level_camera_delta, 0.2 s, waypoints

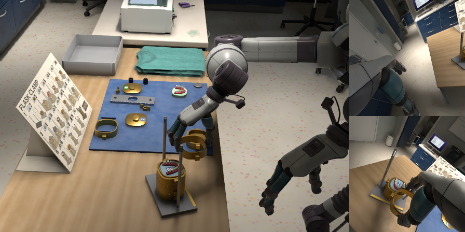R 94 851 1158, 1 100 0, -97 1 -24, 80, tips 21 7 153, 34 108 155, 9 108 155. L 302 697 757, -1 100 0, 91 1 41, 119, tips 22 14 152, 30 -130 154, 6 -130 154. Base. Camera 1019, 2 54 84, 100 -4 0

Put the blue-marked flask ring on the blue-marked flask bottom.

R476489464499496500485t502524499i499487500m500490499 L500500500500500500500 B500500500
